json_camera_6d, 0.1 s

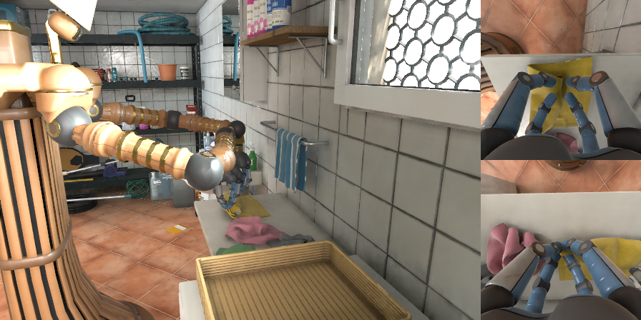R -56 182 1429, 1 97 26, 52 -22 82, 8, tips 0 -9 180, 14 1 180, 0 19 180, -10 1 181. L -14 132 1649, 1 97 25, 52 -22 83, 34, tips 0 27 177, 27 0 177, 0 -26 177, -25 0 177. Base. Camera 611, -1 -97 -25
{"right": {"position": [-0.056, 0.182, 1.429], "rotation": [-0.852, -0.126, 0.508, 0.523, -0.222, 0.823], "gripper": 0.008, "thumb": [0.000, -0.009, 0.180], "index": [0.014, 0.001, 0.180], "middle": [0.000, 0.019, 0.180], "ring": [-0.010, 0.001, 0.181]}, "left": {"position": [-0.014, 0.132, 1.649], "rotation": [-0.855, -0.125, 0.504, 0.519, -0.219, 0.826], "gripper": 0.034, "thumb": [0.000, 0.027, 0.177], "index": [0.027, 0.000, 0.177], "middle": [0.000, -0.026, 0.177], "ring": [-0.025, 0.000, 0.177]}, "base": [0.000, 0.000, 0.000]}

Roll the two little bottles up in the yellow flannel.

{"right": {"position": [-0.056, 0.182, 1.429], "rotation": [-0.852, -0.126, 0.508, 0.523, -0.222, 0.823], "gripper": 0.000, "thumb": [0.000, 0.006, 0.171], "index": [-0.008, 0.000, 0.167], "middle": [0.000, -0.004, 0.168], "ring": [0.012, 0.000, 0.167]}, "left": {"position": [-0.014, 0.139, 1.652], "rotation": [-0.855, -0.122, 0.504, 0.518, -0.221, 0.826], "gripper": 0.027, "thumb": [0.000, 0.023, 0.176], "index": [0.021, 0.000, 0.174], "middle": [0.000, -0.021, 0.175], "ring": [-0.019, 0.000, 0.174]}, "base": [0.000, 0.000, 0.000]}
